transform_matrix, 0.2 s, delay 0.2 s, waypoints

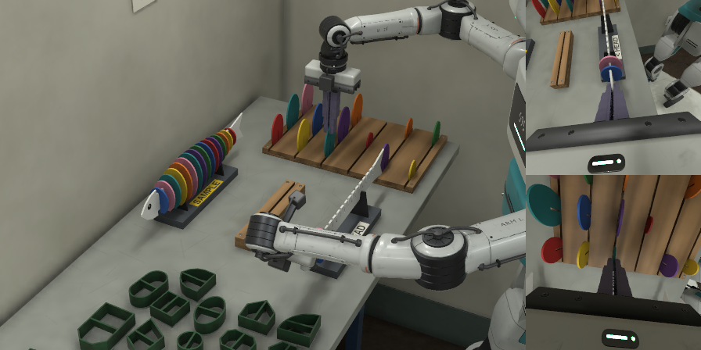R 492 -441 948, 0 -1 -100, -91 41 0, 3. L 546 82 942, -29 -64 -71, -91 41 0, 3. Base. Camera 563 1424 2007, 4 -84 -54, -100 -5 0
right matrix: -0.413 -0.911 -0.005 0.492 -0.911 0.413 -0.005 -0.441 0.007 0.002 -1.000 0.948; gripper: 0.003
left matrix: -0.293 -0.910 -0.293 0.546 -0.646 0.415 -0.641 0.082 0.705 0.001 -0.709 0.942; gripper: 0.003
base: 0.000 0.000 0.000

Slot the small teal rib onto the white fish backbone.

right matrix: -0.276 -0.961 -0.001 0.489 -0.961 0.276 -0.004 -0.392 0.004 0.000 -1.000 1.008; gripper: 0.000
left matrix: -0.284 -0.915 -0.285 0.545 -0.648 0.402 -0.646 0.082 0.707 0.001 -0.708 0.941; gripper: 0.000
